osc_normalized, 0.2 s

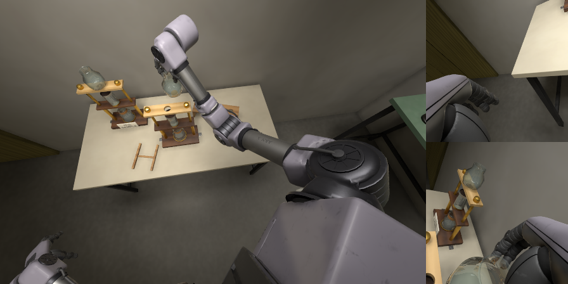R 627 -336 467, 0 0 -100, 100 -3 0, 46, tips 15 16 124, 23 78 125, 5 77 126, -13 71 122, -33 71 109. L 593 425 195, 0 0 -100, -100 0 0, 96, tips 15 12 123, 26 -105 124, 5 -106 125, -16 -106 122, -40 -102 103. Base. Camera 195 -47 932, 23 -32 -92, -81 -59 0

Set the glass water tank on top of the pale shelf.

[0.006, 0.227, 0.002, 0.000, -0.001, 0.025, 0.35, 0.000, 0.000, 0.000, 0.000, 0.000, 0.000, 0.000, 0.000, 0.000, 0.000, 0.000, 0.000, 0.000, 0.000, 0.000, 0.000, 0.000, 0.000, 0.000, 0.000, 0.000, -1.00, 0.000, 0.000, 0.000, 0.000, 0.000, 0.000, 0.000, 0.000, 0.000, 0.000, 0.000, 0.000, 0.000, 0.000, 0.000, 0.000, 0.000, 0.000]
